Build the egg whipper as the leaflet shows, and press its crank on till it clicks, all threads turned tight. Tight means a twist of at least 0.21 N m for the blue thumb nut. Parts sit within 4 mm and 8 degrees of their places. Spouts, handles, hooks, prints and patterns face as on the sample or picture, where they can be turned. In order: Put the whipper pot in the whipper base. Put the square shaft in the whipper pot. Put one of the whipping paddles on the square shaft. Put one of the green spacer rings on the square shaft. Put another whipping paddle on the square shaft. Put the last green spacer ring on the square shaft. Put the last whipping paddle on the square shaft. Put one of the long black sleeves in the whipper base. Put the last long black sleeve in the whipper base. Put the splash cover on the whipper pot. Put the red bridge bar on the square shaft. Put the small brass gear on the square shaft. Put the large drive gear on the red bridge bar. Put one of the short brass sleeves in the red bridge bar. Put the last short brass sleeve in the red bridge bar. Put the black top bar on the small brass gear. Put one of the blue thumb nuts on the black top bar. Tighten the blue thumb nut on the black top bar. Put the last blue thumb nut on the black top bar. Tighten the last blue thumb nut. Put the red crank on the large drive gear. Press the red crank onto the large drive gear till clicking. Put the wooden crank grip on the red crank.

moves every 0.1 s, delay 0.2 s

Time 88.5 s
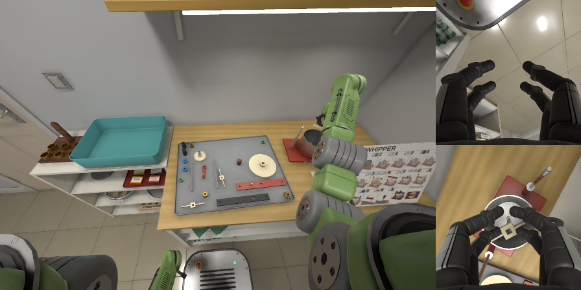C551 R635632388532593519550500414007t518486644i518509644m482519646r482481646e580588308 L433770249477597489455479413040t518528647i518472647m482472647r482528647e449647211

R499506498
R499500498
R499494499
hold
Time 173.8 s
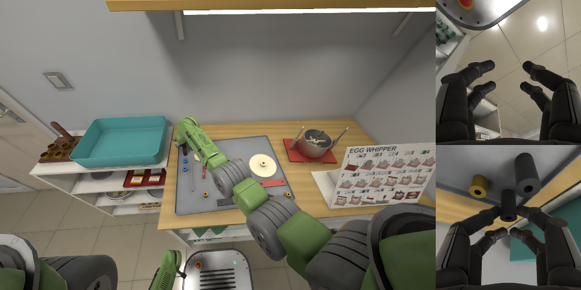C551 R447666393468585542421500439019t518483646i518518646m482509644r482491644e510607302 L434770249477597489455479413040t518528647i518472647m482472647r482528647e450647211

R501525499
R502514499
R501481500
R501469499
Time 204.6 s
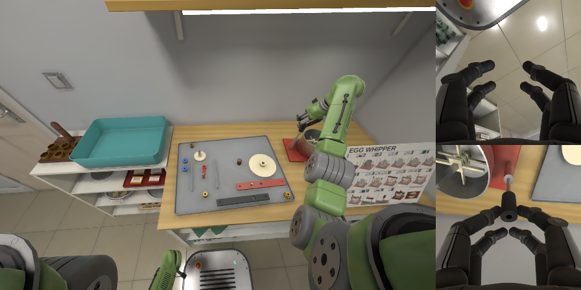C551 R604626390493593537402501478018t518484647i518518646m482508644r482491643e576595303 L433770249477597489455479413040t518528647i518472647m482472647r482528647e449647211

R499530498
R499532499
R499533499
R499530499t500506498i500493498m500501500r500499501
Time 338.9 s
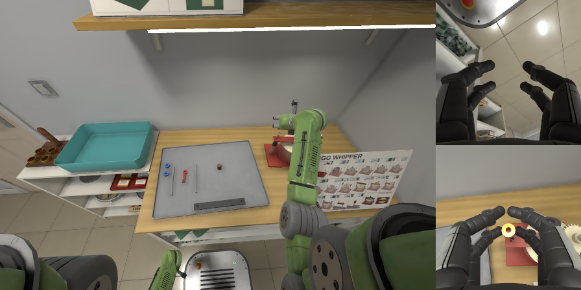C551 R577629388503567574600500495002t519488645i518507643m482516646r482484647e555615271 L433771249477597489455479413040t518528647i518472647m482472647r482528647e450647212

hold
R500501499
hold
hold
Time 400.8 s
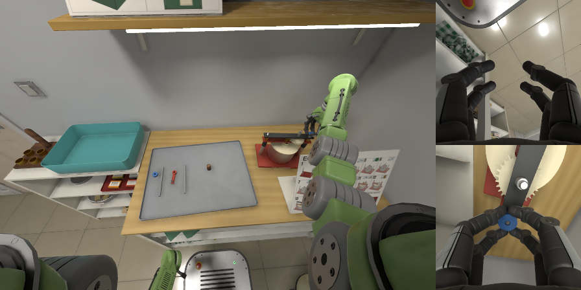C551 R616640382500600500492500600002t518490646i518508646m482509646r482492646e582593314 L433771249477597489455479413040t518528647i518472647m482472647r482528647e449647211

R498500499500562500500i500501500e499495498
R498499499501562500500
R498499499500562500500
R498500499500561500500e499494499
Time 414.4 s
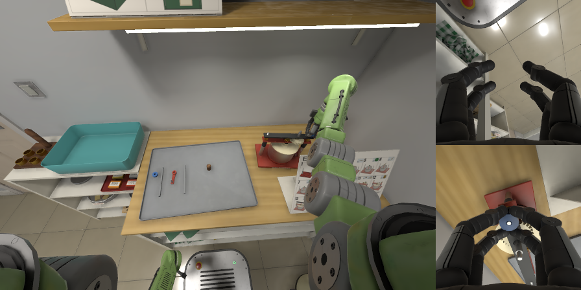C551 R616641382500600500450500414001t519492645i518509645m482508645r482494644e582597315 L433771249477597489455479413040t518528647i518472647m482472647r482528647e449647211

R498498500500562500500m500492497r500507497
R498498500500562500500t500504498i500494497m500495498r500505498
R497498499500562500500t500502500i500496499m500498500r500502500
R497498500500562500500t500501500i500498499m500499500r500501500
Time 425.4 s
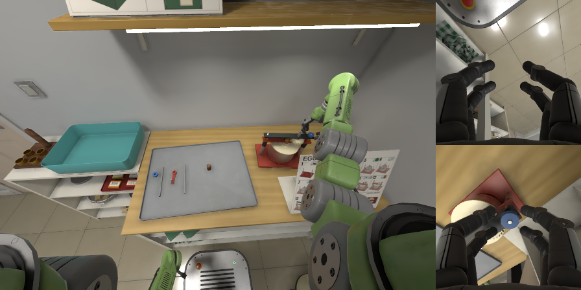C551 R616639382500600500591500458036t518474647i518526647m482526647r482474646e582587314 L433771249477597489455479413040t518528647i518472647m482472647r482528647e449647211

R499497498500438500500
R499498499500439500500
R499498499500439500500
R499499499500438500500e501509502 Le499500500
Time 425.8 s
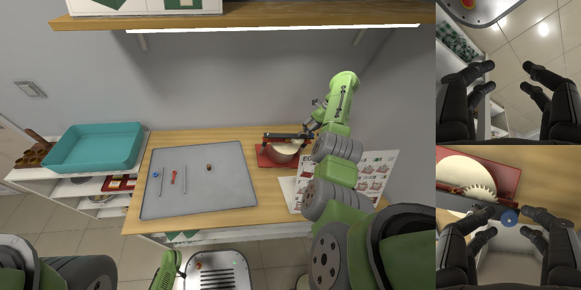C551 R616638382500600500590500544036t518474647i518526647m482526647r482474646e582589314 L433771249477597489455479413040t518528647i518472647m482472647r482528647e449647211

R499499498500438500500
R499499498500439500500
R499498499500439500500
R499499499500439500500
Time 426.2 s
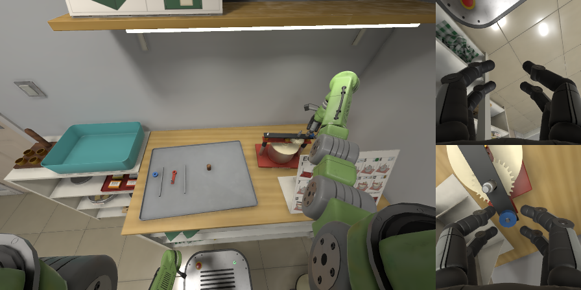C551 R616638382500600500523500597036t518474647i518526647m482526647r482474646e582593315 L433771249477597489455479413040t518528647i518472647m482472647r482528647e449647211

R499499498500438500500
R499499498500438500500
R499499500500438500500
R499502503500439500500
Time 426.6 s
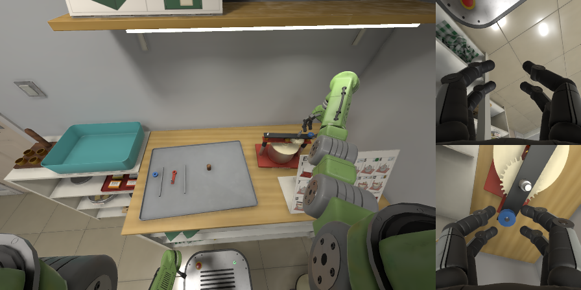C551 R616638382500600500439500579036t518474647i518526647m482526647r482474646e583594315 L433771249477597489455479413040t518528647i518472647m482472647r482528647e449647211

R499504507500439500500
R497505509500438500500
R494505508500442500500
R494503504500463499500
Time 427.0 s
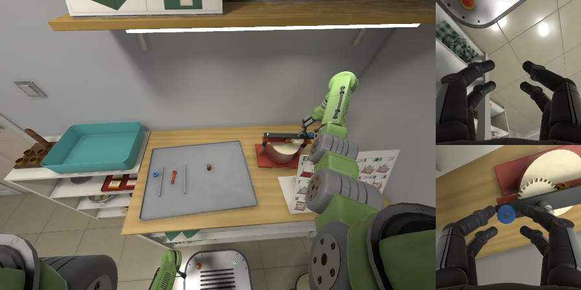C551 R616640385499600500400499504036t518474647i518526647m482526647r482474646e583591317 L433771249477597489455479413040t518528647i518472647m482472647r482528647e449647211

R497500501501485499500t500503500i500497500m500497500r500502500
Rt500509500i500492500m500491500r500508500
Rt500511500i500489500m500488500r500512500
Rt500511496i500484495m500484495r500516495
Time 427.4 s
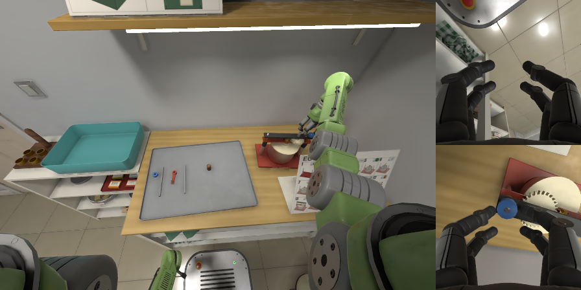C551 R615641386500600500404500470030t518477647i518523647m482524647r482476646e582591317 L433771249477597489455479413040t518528647i518472647m482472647r482528647e449647211

Rt500525487i500465481m500467482r500533482
Rt500538475i500449461m500455464r500545465
Rt500541472i500447456m500461466r500539467
Rt500542471i500446455m500462468r500538468
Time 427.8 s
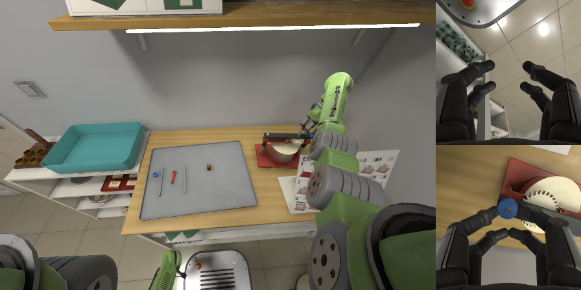C551 R615641386500600500404500471021t518481646i518519646m482505640r482495640e582591317 L433771249477597489455479413040t518528647i518472647m482472647r482528647e449647211

Rt500541472i500446456r500538469
hold
R499497496500501500500
R499497496500506500500
R500497496500512500500
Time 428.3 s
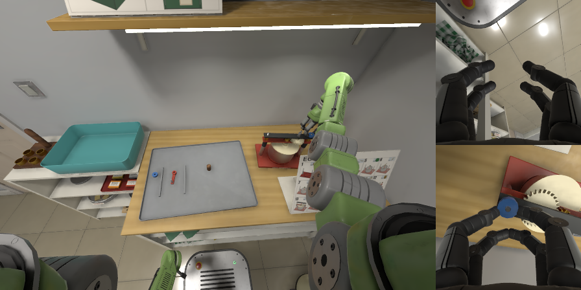C551 R615641386500600500404500471020t518483645i518518645m482505640r482496640e582591317 L433771248477597489455479413040t518528647i518472647m482472647r482528647e449647211

R501497496499515500500
R501497496499515500500
R500497495500510499500
hold
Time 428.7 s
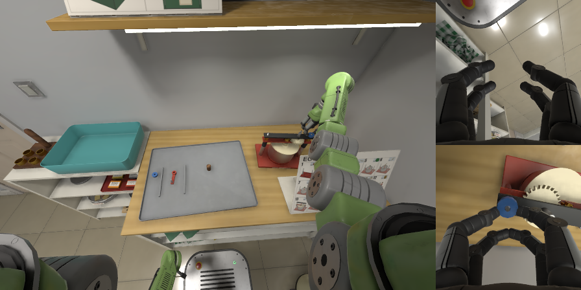C551 R615641386499600500401499487018t517482645i518517645m482505640r482496640e582589317 L433771248477597489455479413040t518528647i518472647m482472647r482528647e449647210

Ri500448458
R499497495499501500500
hold
hold
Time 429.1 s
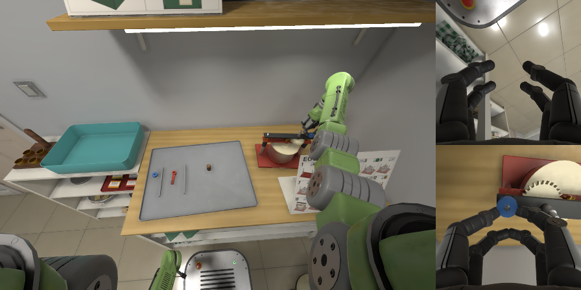C551 R616641387500600501400500493018t517482645i518516645m482505640r482496640e582590316 L433771248477597489455479413040t518528647i518472647m482472647r482528647e449647210

Rt502533481i499457471m500469478r500530478
Rt501512495i500483493m500488494r500512494
Rt500499500i500500501m500499500r500500501
Rt500499500i500501500m500501500r500499500
R499498495t500499500i500501500r500499500
Rt500500499i500501499m500501499r500499499
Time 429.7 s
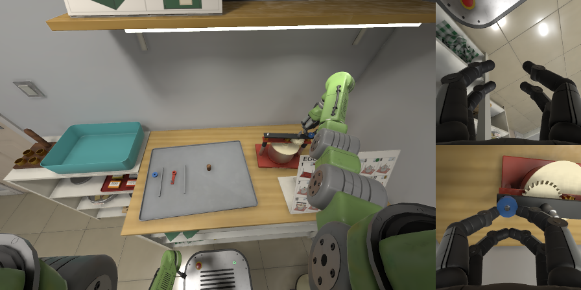C551 R616641387500600500400500493022t517480646i518518646m482507641r482494641e582589317 L433771248477597489455479413040t518528647i518472647m482472647r482528647e449647210

Rt500496500i500505500m500507501r500493501
Rt501494500i500507500m500513503r500486503
Rt502493500i500508500m500515504r500485504
Rt501497501i500504501m500512504r500487504
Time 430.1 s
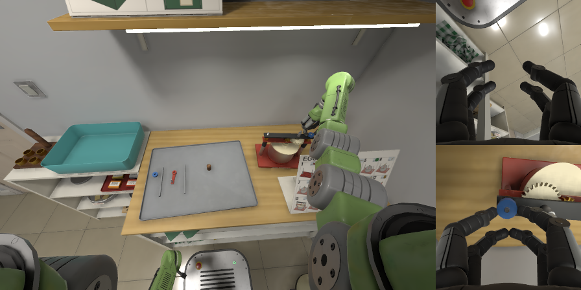C551 R616641387500600500400500493029t517476646i518521646m482510641r482490641e583589317 L433771249477597489455479413040t518528647i518472647m482472647r482528647e449647211

Rt501501501m500508503r500492503
Rr500495502
Rt500502500
hold
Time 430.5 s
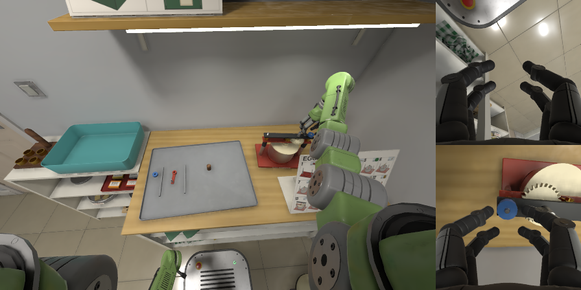C551 R616641387500600500400500493039t518472647i518527647m482525646r482476646e583589318 L433771249477597489455479413040t518528647i518472647m482472647r482528647e449647211

Rm500501500
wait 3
Rt500503500i500497500m500497500r500503500
Rt500509500i500491500m500492500r500508500
Rt500512500i500488500m500488500r500512500
Rt500511496i500484495m500485495r500516495
Rt500525487i500466481m500467482r500533482
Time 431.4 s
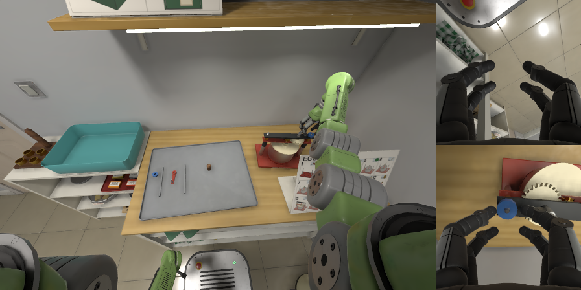C551 R616641386500600500400500493029t518478647i518522647m482522647r482478647e583589318 L433771249477597489455479413040t518528647i518472647m482472647r482528647e449647211

Rt500538475i500450461m500455464r500545464
Ri500452463m500465472r500534472
Rt501540473i500450459m500465471r500535470
Rt501538474i500450460m500465472r500535471
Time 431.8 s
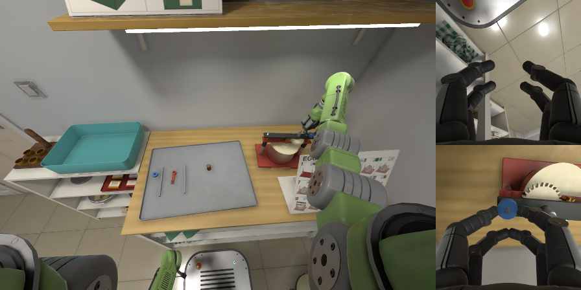C551 R616641386500600500400500493021t518481646i518518645m482505639r482496640e582589317 L433771249477597489455479413040t518528647i518472647m482472647r482528647e449647211

hold
R498497496500502500500t501538475
R499497496500509500500
R500497496500516500500
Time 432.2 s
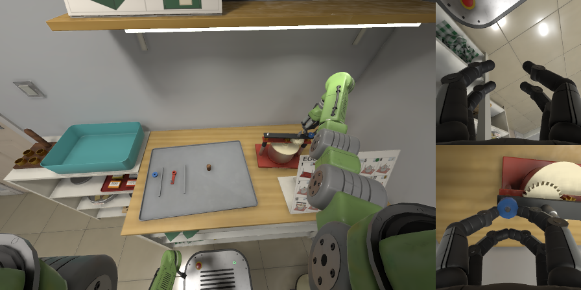C551 R616641386500600500400500494020t518482645i518517645m482505639r482496639e582590317 L433771248477597489455479413040t518528647i518472647m482472647r482528647e449647210

R501497496500520500500
R501497495500521500500
R500497494500522500500
R500497494499521500500
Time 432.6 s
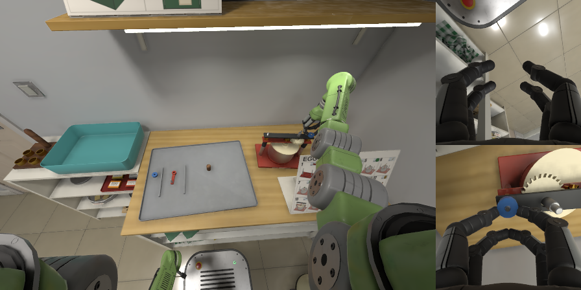C551 R617641386500600501402499517019t518482645i518517645m482505639r482496639e583588316 L433771248477597489455479413040t518528647i518472647m482472647r482528647e449647210

R498497495499514500500
hold
hold
hold
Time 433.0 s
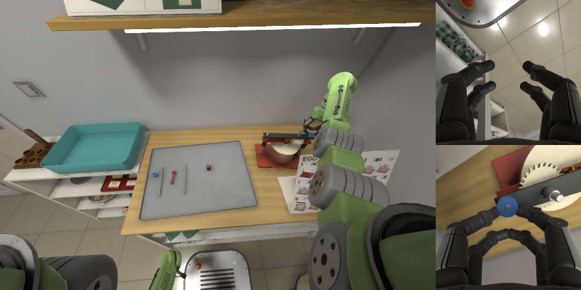C551 R618641386500600500406499535019t518482645i518517645m482505639r482496639e583588317 L433771248477597489455479413040t518528647i518472647m482472647r482528647e449647210

hold
R497497497
Rt501530483i500460474m500472481r500528480
R497497497500498500500t500511496i500484494m500489495r500511495
R496497498500494500500t500499500i500500501m500500501r500500501
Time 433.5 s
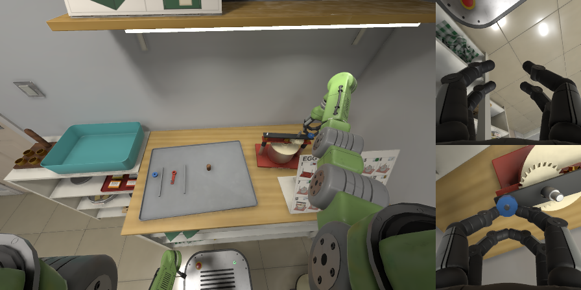C551 R618641386500600500406500535018t518482645i518516645m482505639r482496639e583588317 L433771249477597489455479413040t518528647i518472647m482472647r482528647e449647211

R497497498t500498500i500501500m500501500r500499500
Rt500499500i500502500m500501499r500499499
Rt500499500i500502500m500501499r500499499
Rt500496500i500505500m500507501r500493501
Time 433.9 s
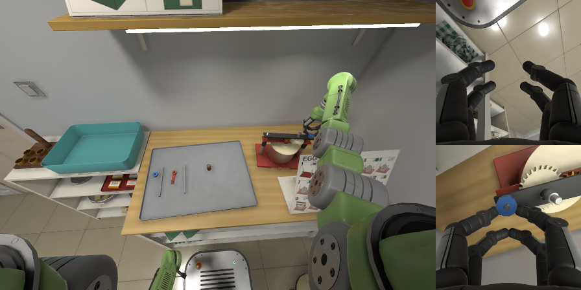C551 R618641386499600500405499530024t518479645i518518646m482507641r482493641e584588318 L433771249477597489455479413040t518528647i518472647m482472647r482528647e449647211

Rt501494500i500506500m500513504r500487504
Rt501495501i500506501m500514505r500485505
Rt501498501m500512504r500488504
Rt500501501m500508503r500492503
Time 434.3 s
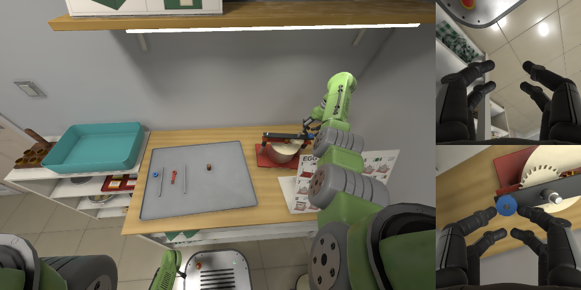C551 R618641386499600500405499530033t518474646i518523645m482515643r482485643e584587318 L433771249477597489455479413040t518528647i518472647m482472647r482528647e449647211

Rt500501500i500501500
Ri500501500m500503501r500497501
hold
hold
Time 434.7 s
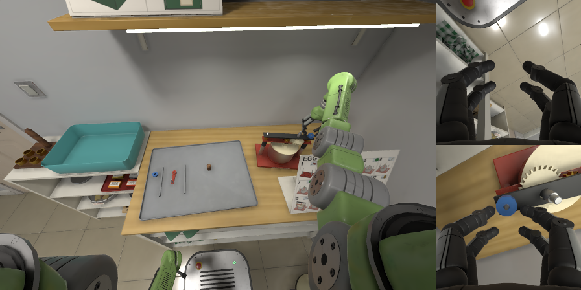C551 R618641386499600500405500530036t518474646i518526646m482526646r482474647e584587318 L433771249477597489455479413040t518528647i518472647m482472647r482528647e449647211

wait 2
R497488499500499499500t500498500i500502500m500502500r500498500
R493477500501498500500
R479473506502498500500e491500505 Le500499500
R464476512503497500500
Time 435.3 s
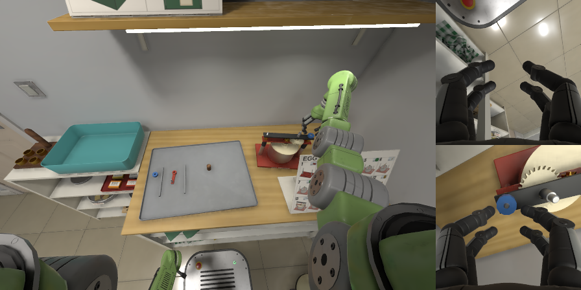C551 R617637387500600500404500529039t518472646i518527646m482527646r482473647e583587318 L433771249477597489455479413040t518528647i518472647m482472647r482528647e449647211

R453484517503496500500
R448494518503495501500
R447501518503495501500
R448505517504494502500
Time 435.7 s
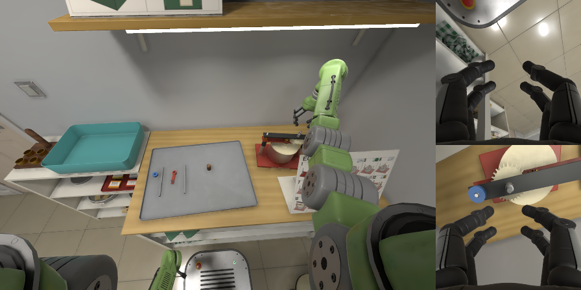C551 R600630394500600505403498524040t518472646i518528646m482528646r482472647e575589321 L433771249477597489455479413040t518528647i518472647m482472647r482528647e449647211

R449507517504494502500
R449508516504493502500
R448508515504492502500
R447509514505491503500
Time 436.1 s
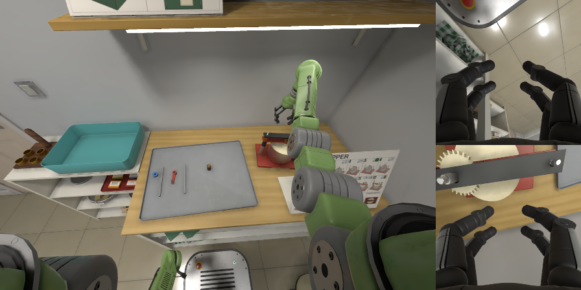C551 R578633401497599510401495515040t518472646i518528646m482528646r482472647e564592323 L433771249477597489455479413040t518528647i518472647m482472647r482528647e449647211

R448509512505490503500
R448510511505489504500
R448509509505489504500
R447510508505488504500
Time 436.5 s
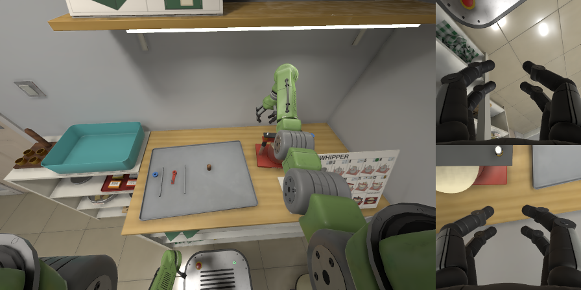C551 R556638407491598515400491500040t518472646i518528646m482528646r482472647e555595323 L434771249477597489455479413040t518528647i518472647m482472647r482528647e450647211

R447510506505486504500
R447510503506485504500
R447510500507484504500
R446511498507484504500
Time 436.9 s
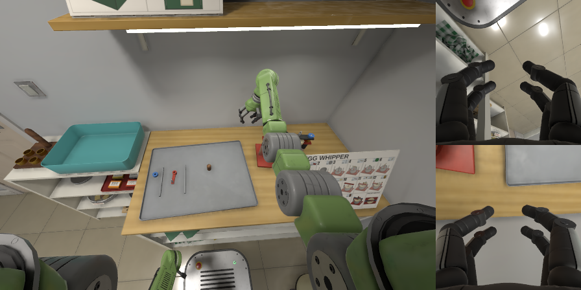C551 R534642411482597519403486480040t518472646i518528646m482528646r482472647e546598323 L434771249477597489455479413040t518528647i518472647m482472647r482528647e450647211

R447510496507483503500
R448511493507483503500
R448511490507483504500
R448511488507484504500
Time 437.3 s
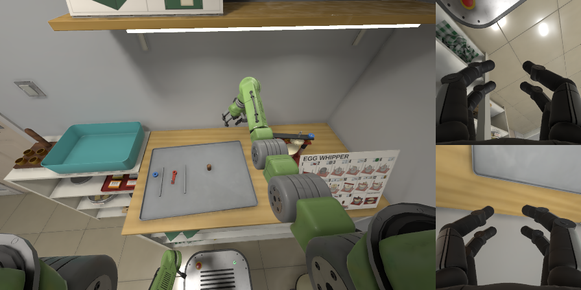C551 R512647410473594523411485456040t518472646i518528646m482528646r482472647e538603320 L434771249477597489455479413040t518528647i518472647m482472647r482528647e450647211

R449510485508484503500
R450510482508484503500
R451511479507485503500
R452510477506486503500
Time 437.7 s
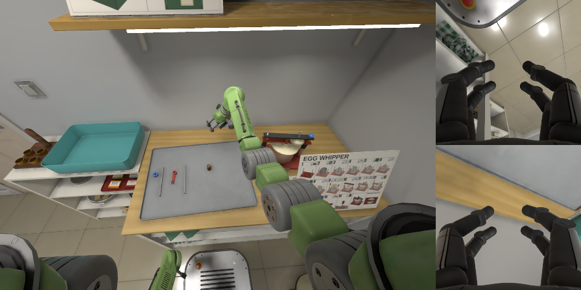C551 R490652404464590525425488435040t518472646i518528646m482528646r482472647e531610314 L434771249477597489455479413040t518528647i518472647m482472647r482528647e450647211

R453510475506488502500
R454510473506489502500
R454510471505489502500
R455510469504490502500
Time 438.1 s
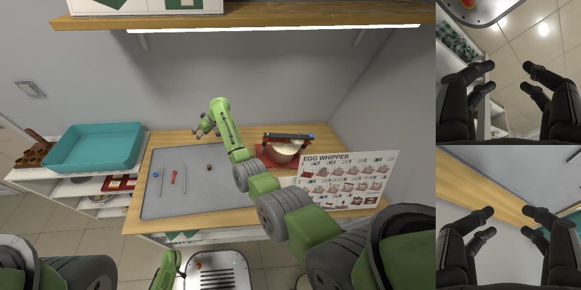C551 R469656394456586526438492422040t518472646i518528646m482528646r482472647e524617307 L434771249477597489455479413040t518528647i518472647m482472647r482528647e450647211

R457510468504491501500
R457510467503492501500
R458509466502493500500
R459509465502494500500
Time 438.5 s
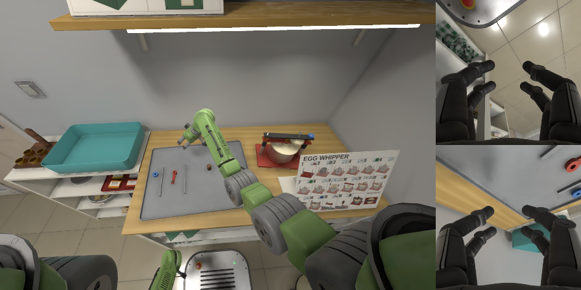C551 R451660381452584524449496414040t518472646i518528646m482528646r482472647e517623300 L434771249477597489455479413040t518528647i518472647m482472647r482528647e450647211

R460509465502495500500
R460510464501495500500
R460509463501496499500
R461509463501496499500
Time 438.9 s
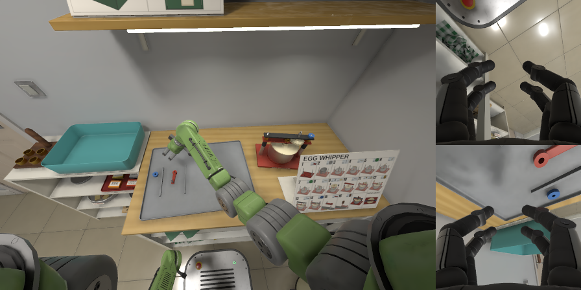C551 R433665367451584522456498410040t518472646i518528646m482528646r482472647e511625293 L434771249477597489455479413040t518528647i518472647m482472647r482528647e450647212

R464508465500497499500
R469506469500497500500
R477504476500498500500
R485504483
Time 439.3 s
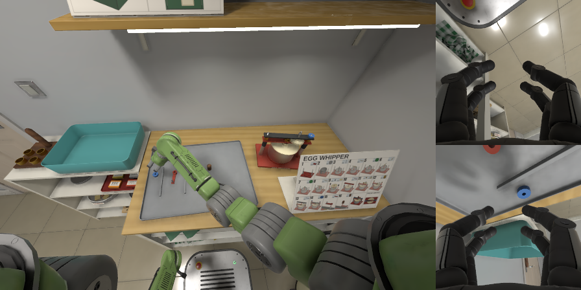C551 R418668353451585521460500408040t518472646i518528646m482528646r482472647e504625287 L434771249477597489455479413040t518528647i518472647m482472647r482528647e450647212

R492501491501499500500
hold
hold
hold
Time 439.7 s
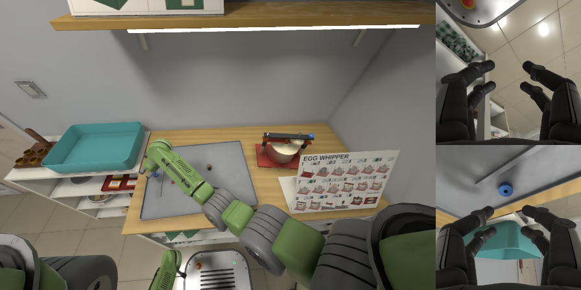C551 R413670349451585521462500408040t518472646i518528646m482528646r482472647e502625285 L434771249477597489455479413040t518528647i518472647m482472647r482528647e450647212

hold
hold
R503499500
hold
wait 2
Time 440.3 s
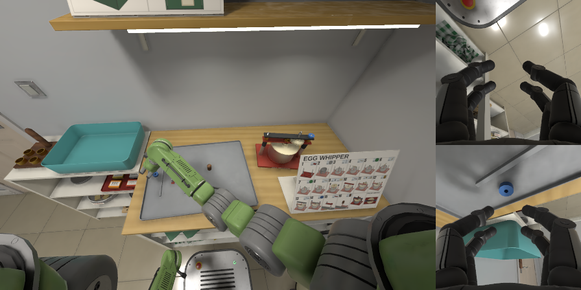C551 R414670349451585521462500408040t518472646i518528646m482528646r482472647e502625285 L434771249477597489455479413040t518528647i518472647m482472647r482528647e450647212

R495505503
R489510506
R491511505
R497512501
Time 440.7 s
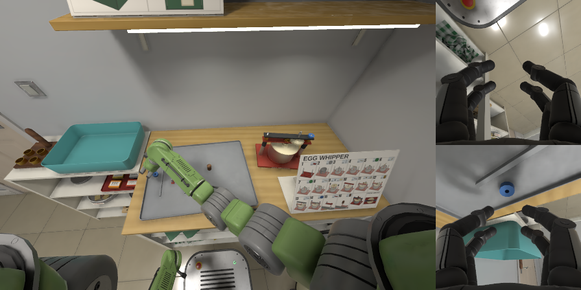C551 R411672350451585521462500408040t518472646i518528646m482528646r482472647e500622287 L434771249477597489455479413040t518528647i518472647m482472647r482528647e450647212

R501521499500501500500
R501529499
R500525499
R500516499
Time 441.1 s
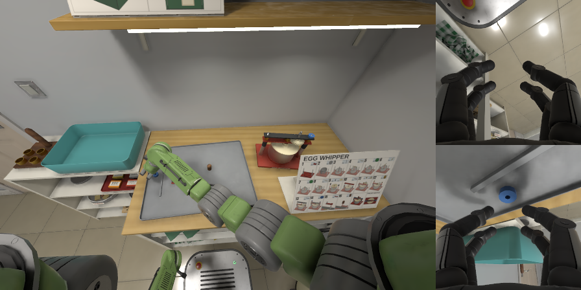C551 R411681351452585521461500408040t518472646i518528646m482528646r482472647e499621287 L434771249477597489455479413040t518528647i518472647m482472647r482528647e450647212

R501507499
hold
hold
Rt500502500i500498500m500497500r500503500
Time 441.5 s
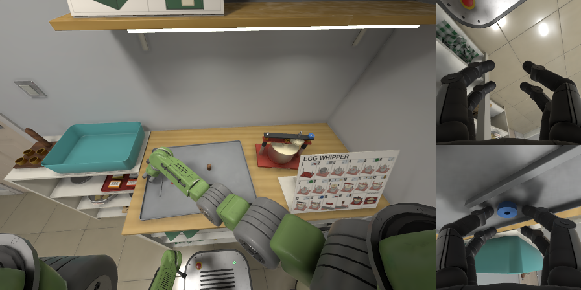C551 R410685351451585521461500408040t518472646i518528646m482528646r482472647e499620288 L434771249477597489455479413040t518528647i518472647m482472647r482528647e450647212

Rt500508500i500492500m500495500r500505500
R501500499t500509500i500491500r500505500
Rt500504500i500496500m500495500r500505500
Rt500503500i500496500m500495500r500505500
Rt500501500i500499500m500498500r500502500
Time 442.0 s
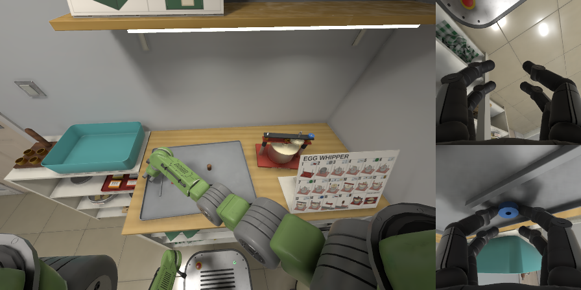C551 R410685351451585521461500408028t518479647i518522646m482523646r482477647e498620288 L434771249477597489455479413040t518528647i518472647m482472647r482528647e450647212

Rt500504499i500495499m500496499r500504499
Rt500506498i500491498m500494498r500507498
hold
Rt500506498i500490497m500495498r500506498
R501499500t500507498m500497499
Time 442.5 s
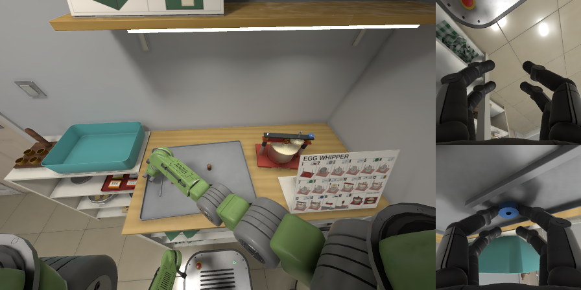C551 R410685351451585521461500408026t518480646i518522646m482517645r482483646e498620288 L434771249477597489455479413040t518528647i518472647m482472647r482528647e450647212

R501494500
R501486500t500506498i500492498m500500501r500499500
R501472499t500504499i500494499m500503501r500497501
R501470498
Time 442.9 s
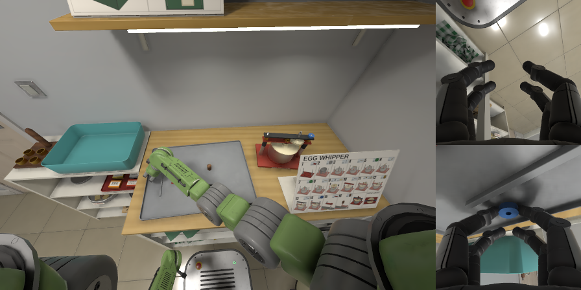C551 R410684351452585521461500408025t518480646i518521646m482514644r482487644e499621287 L434771249477597489455479413040t518528647i518472647m482472647r482528647e450647212

R500496499
R501525499
R502513499
R501480500
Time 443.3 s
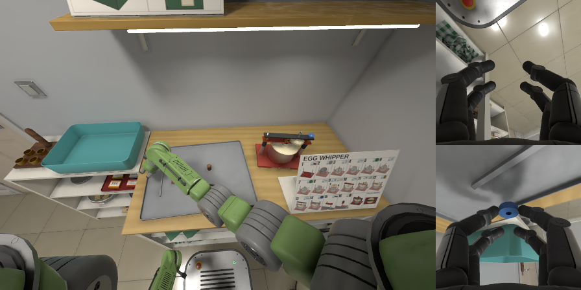C551 R410679351452585521461500408026t518480646i518522647m482516645r482485645e499621288 L434771249477597489455479413040t518528647i518472647m482472647r482528647e450647212

R500469499i500493498m500499500
R501478498m500499500
R501489498
hold
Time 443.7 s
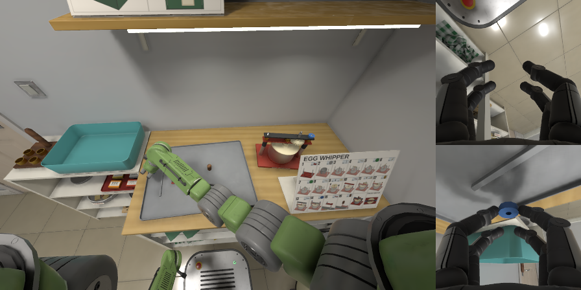C551 R410674351451585521461500408026t518480646i518522647m482516645r482485645e499621287 L434771249477597489455479413040t518528647i518472647m482472647r482528647e450647211

Rm500501500
hold
R503499500
R512496501
